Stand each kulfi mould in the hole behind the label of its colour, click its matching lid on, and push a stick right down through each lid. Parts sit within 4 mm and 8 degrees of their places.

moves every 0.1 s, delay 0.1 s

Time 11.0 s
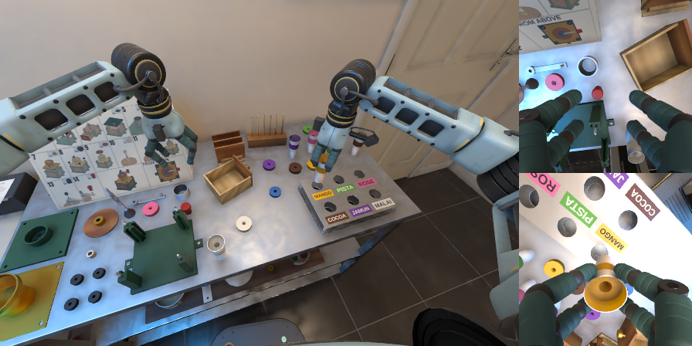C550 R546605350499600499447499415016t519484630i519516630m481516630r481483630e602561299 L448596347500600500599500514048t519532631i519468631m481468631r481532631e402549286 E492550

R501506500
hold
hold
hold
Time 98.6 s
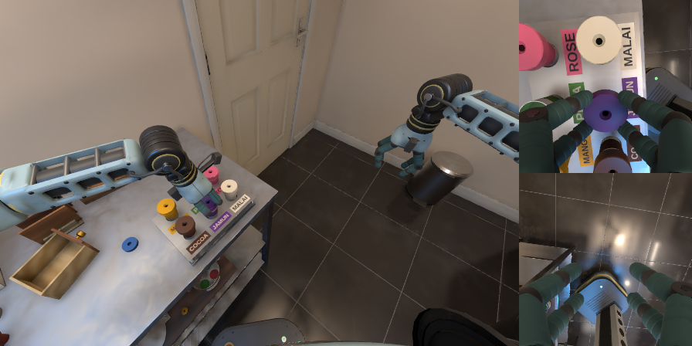C550 R598612355501600500585499447048t519468631i519532632m481532631r481468631e618557280 L467619327513598512569500427024t519520629i519480630m481479630r481521630e394562278 E492550

L501504500488500513500i502535481m502537479r502464480
L501507498i502535481m502537479r502464480e518496514
L499510497i502535481m502537479r502464479
L499513497i502535481m502537479r502464479
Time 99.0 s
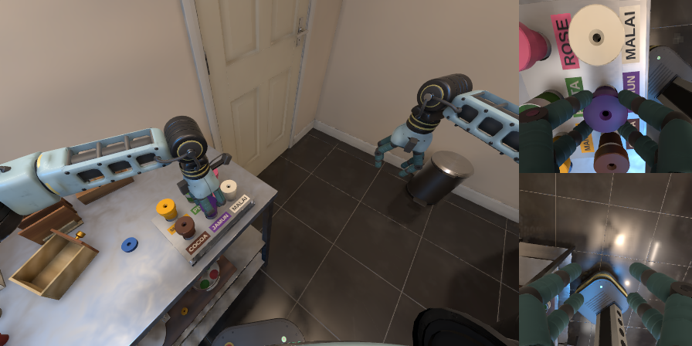C550 R598612355501600500585500447048t519468631i519532632m481532631r481468631e618557280 L467620327500600500569500427024t519520629i519480630m481479630r481521630e402561286 E492550

L499515498500500500500i502535481m502537479r502464480
Lt499478490m500536480
hold
hold
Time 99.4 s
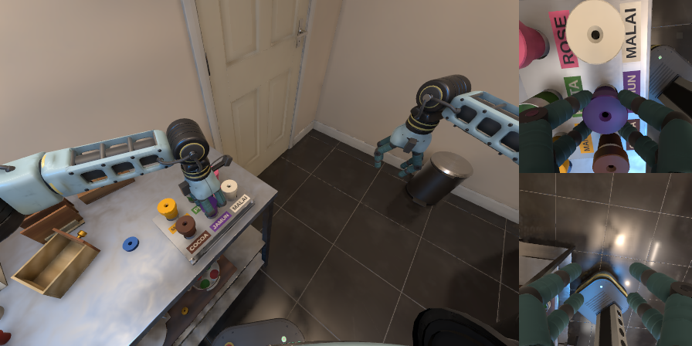C550 R598613355501600501585500447048t519468631i519532632m481532631r481468631e618557282 L467621328499600500569501427024t520519629i519479630m481479630r481520629e403561287 E492550

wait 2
L499508499
L499504499t499484493i500528487m500529486r500472487
L499502499t500494498i500510497m500510497r500490497
L500501499t500501500i500499500m500499500r500501500
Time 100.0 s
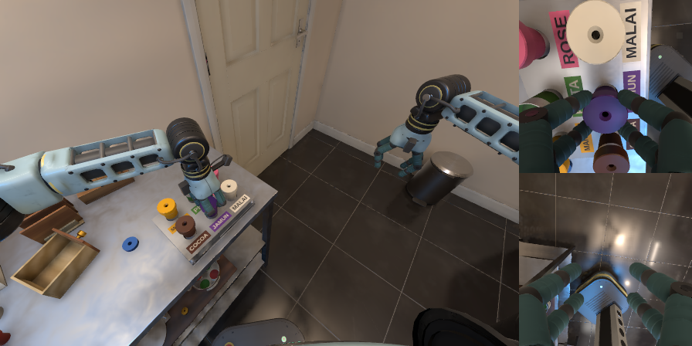C550 R598613355501600500585500447048t519468631i519532632m481532631r481468631e618557281 L467621328499600500569500427024t520519629i519479630m481479630r481521630e403561287 E492550

L500501498t500503500i500497500m500497500r500503500
L500499498t500504500i500496500m500495500r500504500
L499489498t499509501i500491501m500492500r500509501
L497477498500499500500t499511502i500490501m500491500r500510501
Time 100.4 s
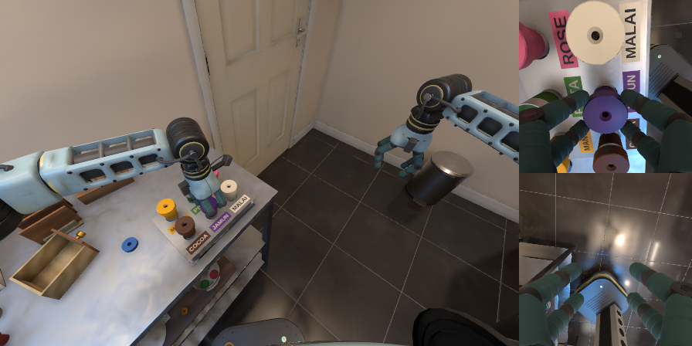C550 R598612355501600500585500447048t519468631i519532632m481532631r481468631e618557280 L467621327499600499569500427032t520523629i519475630m481474630r481525630e403560286 E492550

L487471495500496500500t499508502i500493501m500494501r500507501
L474473492500493500500t499503501m500498501r500503501
L458482487500491500500i500499500
L445491485500489500500
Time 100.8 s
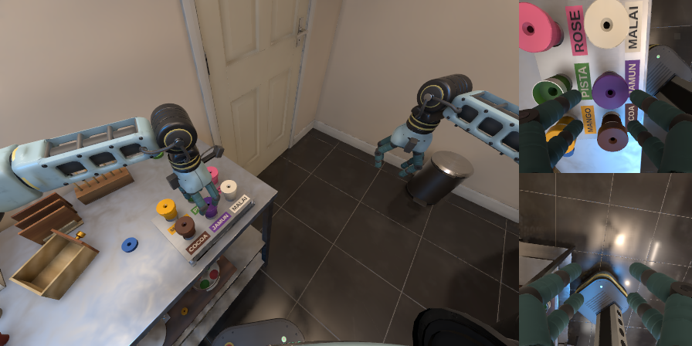C550 R598612354501600500585500447048t519468631i519532632m481532631r481468631e618557280 L462612325499600500572500431049t519532631i519468631m481467631r481533631e399557284 E492550

L438499483500488500500
L436504482500488500500
L436507481500488500500i500501500
L436508481500488500500
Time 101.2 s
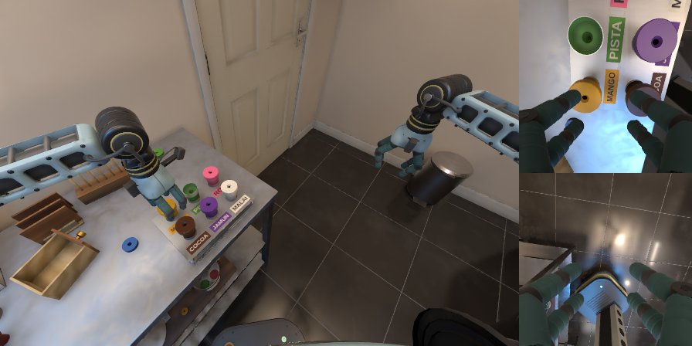C550 R598612355501600500585500447048t519468631i519532632m481532631r481468631e618557280 L442611320500600500581500441049t519532631i519467631m481468631r481533631e386556271 E492550

L436508481499487500500
L436507482499487500500
L436507482500487500500
L436507482500488501500
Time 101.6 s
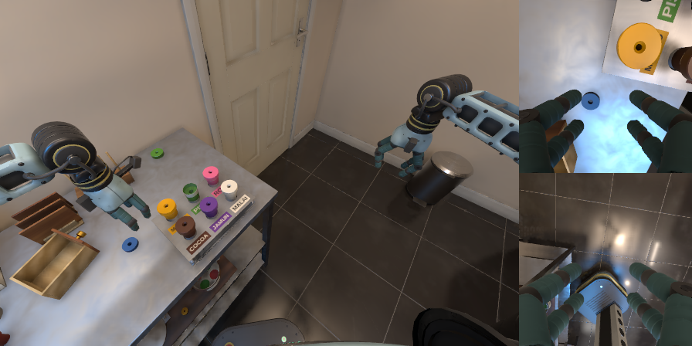C550 R598612355501600500585500447048t519468631i519532632m481532631r481468631e618557280 L420614314501600500589499454048t519532631i519468631m481468631r481533631e377556253 E492550

L436507482500488501500
L437507482500488501500
L437506482500487501500
L437506482500487501500
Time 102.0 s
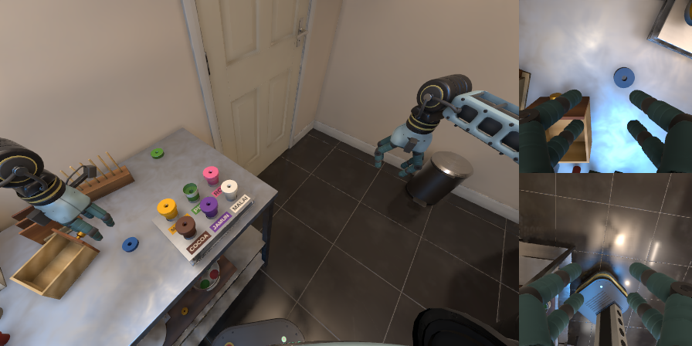C550 R598612355501600500585500447048t519468631i519532632m481532631r481468631e618557281 L398617309501600500595499467048t519532631i519468631m481468631r481533631e374555238 E492550

L437507482500487501500
L438507482500488500500
L445506484500490500500
L454505486500492501500
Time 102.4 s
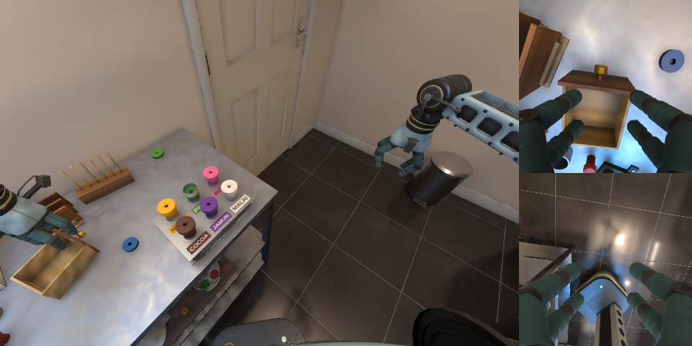C550 R598612355501600500585500447048t519468631i519532632m481532631r481468631e618557281 L377619303501600500598499482048t519532631i519468631m481468631r481533631e373554228 E492550

L471502491500494501500
hold
hold
L500500499
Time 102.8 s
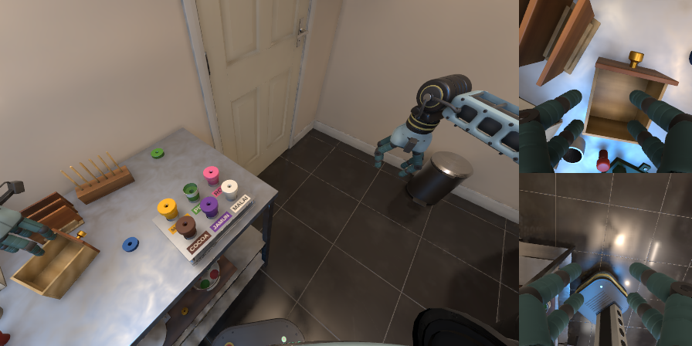C550 R598612355501600500585499447048t519468631i519532632m481532631r481468631e618557281 L367620300501600500599499489048t519532631i519468631m481468631r481533631e373553225 E492550

hold
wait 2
B500500499
B504497490
B511492473
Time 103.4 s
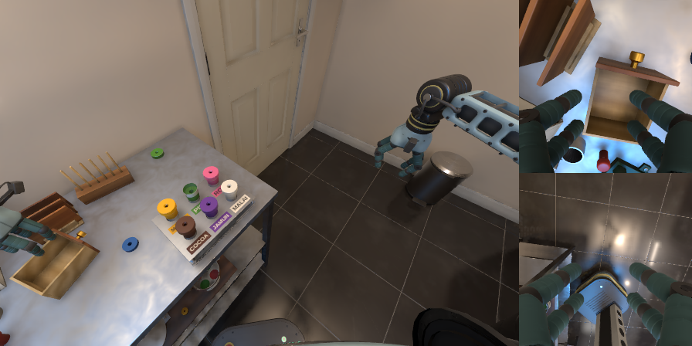C550 R598612355501600500585499447048t519468631i519532632m481532631r481468631e618557281 L367620300500600500599500488048t519532631i519468631m481468631r481533631e373553225 E492550

B518486454
B523482442
B525481438
B523483442
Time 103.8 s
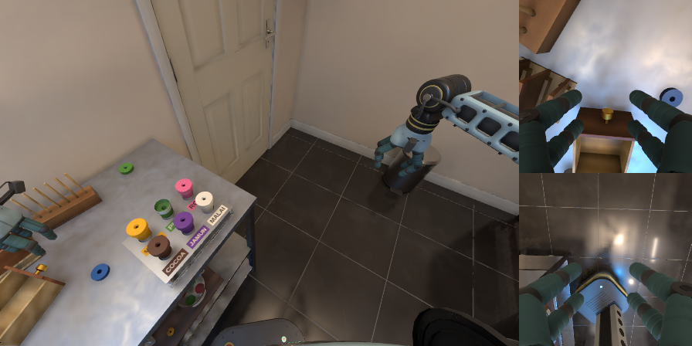C550 R598612355501600500585499447048t519468631i519532632m481532631r481468631e616557282 L368620301501600500599499488048t519532631i519468631m481468631r481533631e373553221 E492550

B518486453
B511491471
B506496486
L498500497 B507498484
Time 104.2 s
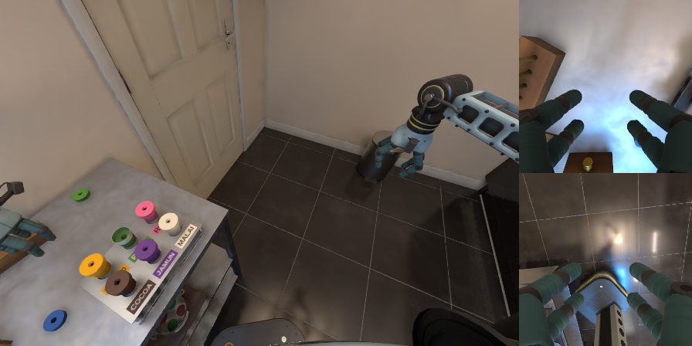C550 R597613354500600500585500447048t519468631i519532632m481532631r481468631e617557279 L367620300500600500599500488048t519532631i519468631m481468631r481533631e372553223 E492550

B514495469
B521491451
B526489441
B528488438
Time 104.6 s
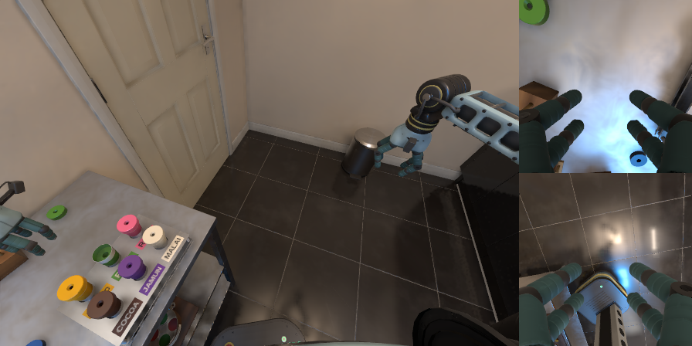C550 R598612355501600501585499447048t519468631i519532632m481532631r481468631e618557283 L368620301501600500599499488048t519532631i519468631m481468631r481533631e374553222 E492550

B526489443
B520492455
B512496473
hold
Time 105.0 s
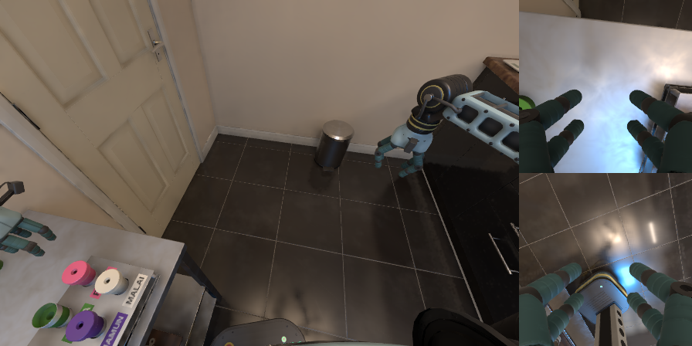C550 R598613354501600500585500447048t519468631i519532632m481532631r481468631e617557280 L367620300500600500599500488048t519532631i519468631m481468631r481533631e373553221 E492550

hold
hold
hold
hold
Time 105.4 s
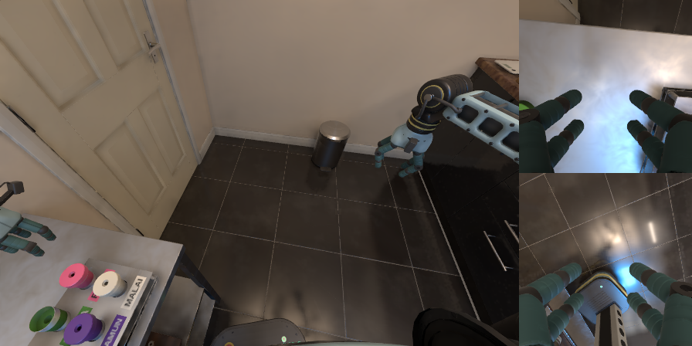C550 R598612355501600501585500447048t519468631i519532632m481532631r481468631e619557281 L367620300500600500599500489048t519532631i519468631m481468631r481533631e374553225 E492550

hold
hold
hold
E501500
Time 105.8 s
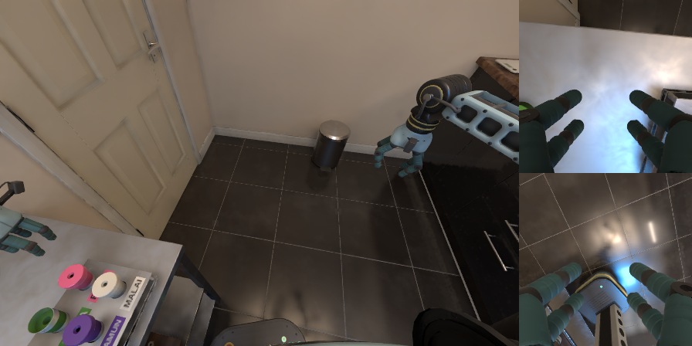C550 R598612355501600500585499447048t519468631i519532632m481532631r481468631e618557281 L367620300500600500599500488048t519532631i519468631m481468631r481533631e373553225 E492550

E516500
E544500
E579500
E609500
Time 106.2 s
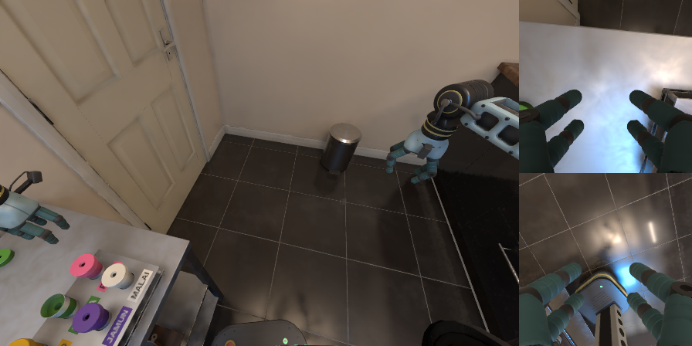C550 R609612345501600500580499440048t519468631i519532632m481532631r481468631e622557270 L374620313500600500598500479048t519532631i519468631m481468631r481533631e373553237 E497550

E624500
E622500
E602500
E568500
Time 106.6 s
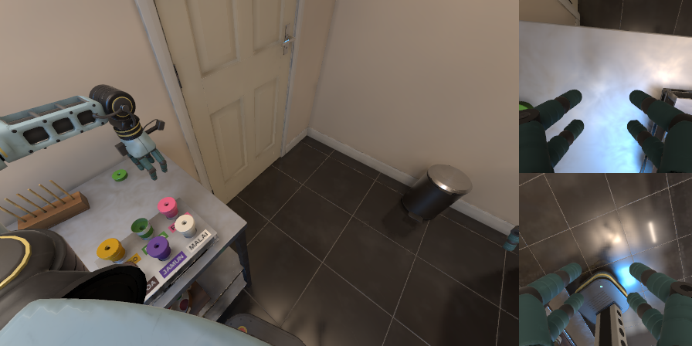C550 R648612281501600500542499409048t519468631i519532632m481532631r481468631e625557208 L427620363500600500576500435048t519532631i519468631m481468631r481533631e390553297 E526550

hold
hold
hold
hold
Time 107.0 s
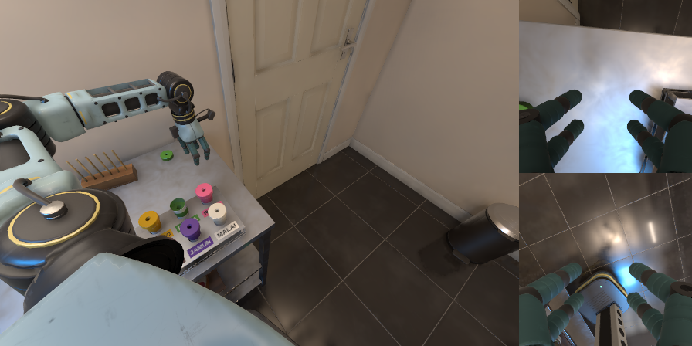C550 R654612254501600500525499403048t519468631i519532632m481532631r481468631e618557187 L450620374500600500564500423048t519532631i519468631m481468631r481533631e402553315 E536550

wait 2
L486501507
L471504515
L455506524
L446507528
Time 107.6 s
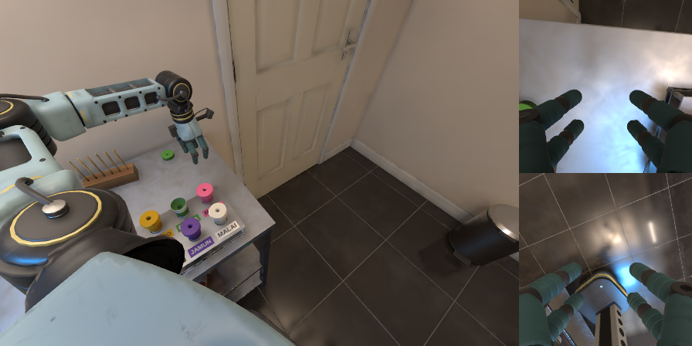C550 R654612254501600500525500403048t519468631i519532632m481532631r481468631e618557186 L447621377500600500564499423048t519532631i519468631m481468631r481533631e402553315 E536550

L442508531
L441510531
L443514530
L449520527
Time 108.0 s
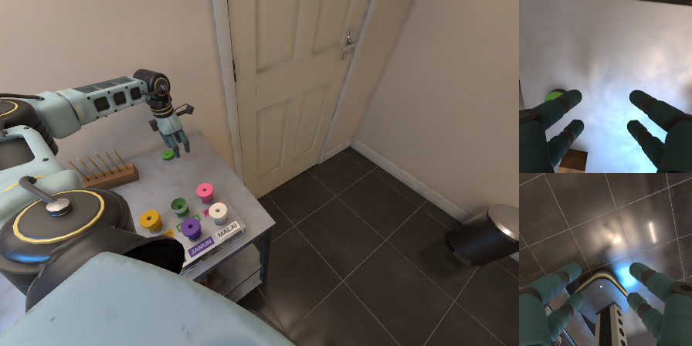C550 R654612254501600500525499403048t519468631i519532632m481532631r481468631e618557186 L428624387501600499564499423048t519532631i519468631m481468631r481533631e403554316 E536550

L462527520
L477530512
L489522505
L496511501
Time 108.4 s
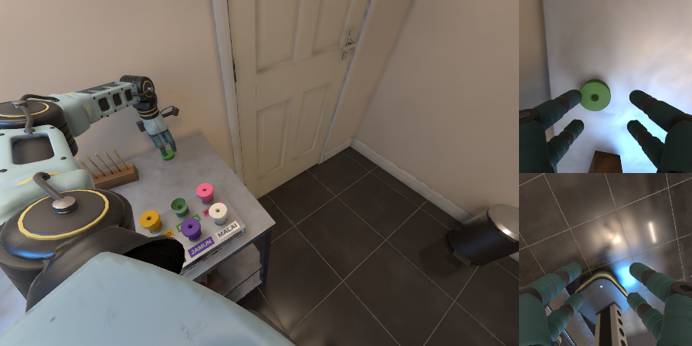C550 R654612254501600500525499403048t519468631i519532632m481532631r481468631e618557186 L414632395501600499564498423048t519532631i519468631m481468631r481533631e408557321 E536550

hold
hold
hold
hold
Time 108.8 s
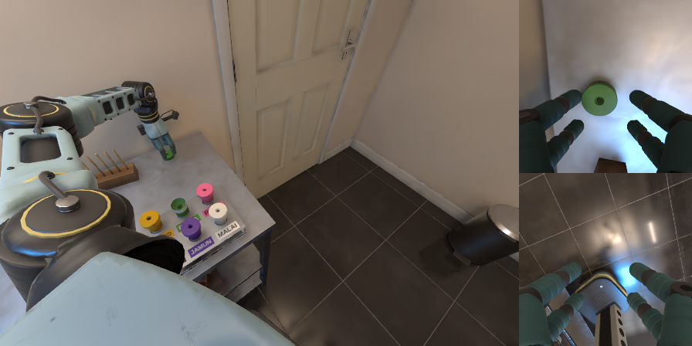C550 R654612254501600500525499403048t519468631i519532632m481532631r481468631e618557186 L413635395500600500564499423048t519532631i519468631m481468631r481533631e409558322 E536550

hold
hold
L501499498
hold
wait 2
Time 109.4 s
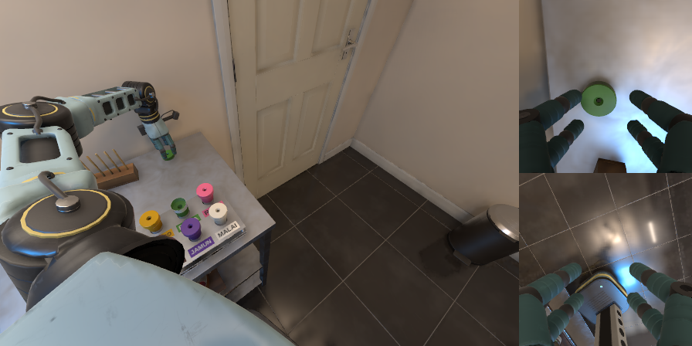C550 R654612254501600500525499403048t519468631i519532632m481532631r481468631e618557186 L413635395500600500564500423048t519532631i519468631m481468631r481533631e409558322 E536550

L497506502
L494513505501501501500
L495519505
L497520502t500494500i500506500m500506500r500494500
L499515500t500488500i500512500m500512500r500488500
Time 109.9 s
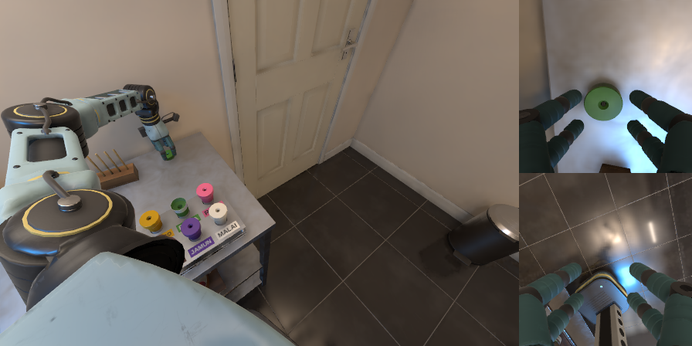C550 R654612254501600500525499403048t519468631i519532632m481532631r481468631e618557186 L412638397500600500563500422048t519532631i519468631m481468631r481533631e411559324 E536550

L499509499t500498499i500504499m500504499r500496499
Lt500489497i500518495m500518495r500482495
Lt500498499i500503499m500504499r500496499
Lt500487497i500517495m500518495r500482495
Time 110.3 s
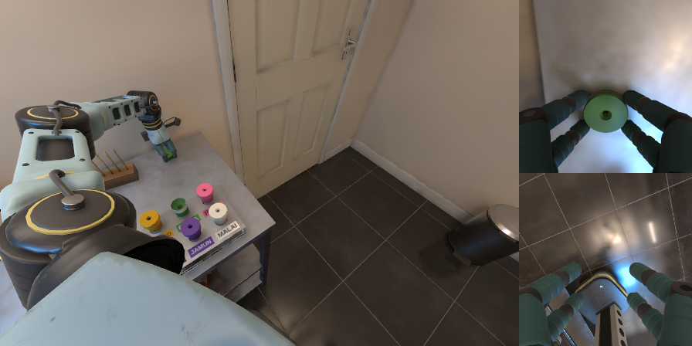C550 R654612254501600500525499403048t519468631i519532632m481532631r481468631e618557186 L412643397500600500563501422032t519525630i519476630m481476631r481524631e412561325 E536550

Lt500480494i500528489m500529488r500471488
Lt500476491i500534484m500535483r500465483
Li500534483m500535482r500465483
L501491498500500499500t499477490i500534482m500536481r500465481
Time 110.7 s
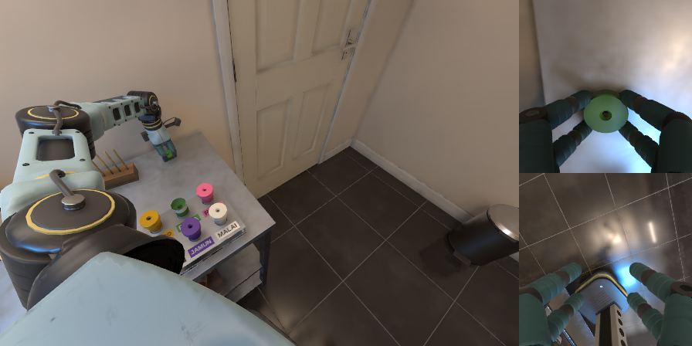C550 R654612254501600500525499403048t519468631i519532632m481532631r481468631e618557186 L412643397499600501563501422026t520521630i519479630m481479630r481522630e412561325 E536550

L504475497501501499500i500534481m500536480
L512460493501502498500t498479491i500534482
L525451488502503497500
L538453482502503497500
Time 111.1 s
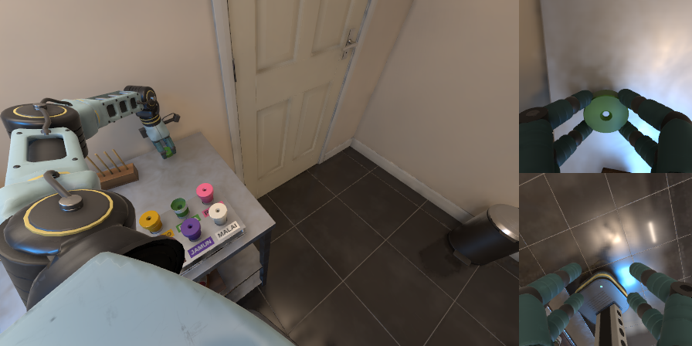C550 R654612254501600500525499403048t519468631i519532632m481532631r481468631e618557186 L413636396500600501562501422024t520520629i519480630m481479630r481522630e409558322 E536550

L549460477502503496500
L556469474502503496500m500535481
L560477472502503496500
L563483471502503496500
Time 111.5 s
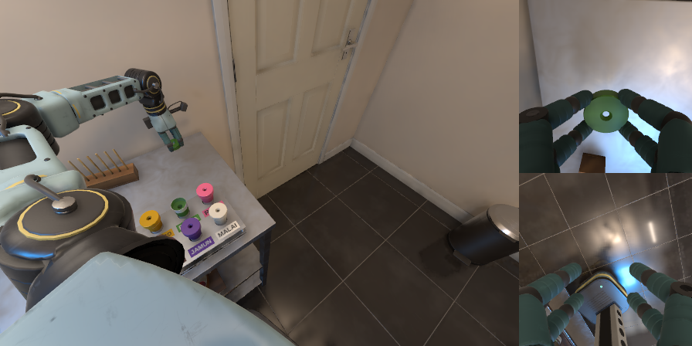C550 R654612254501600500525499403048t519468631i519532632m481532631r481468631e618557187 L428622390504600504559501420024t520520630i519480630m481479630r481522630e403553316 E536550

L564487471502503496500
L564489471501503496500
L564490471501503495500
L564491471501504495500t498480491i501533483m501535481r501465482
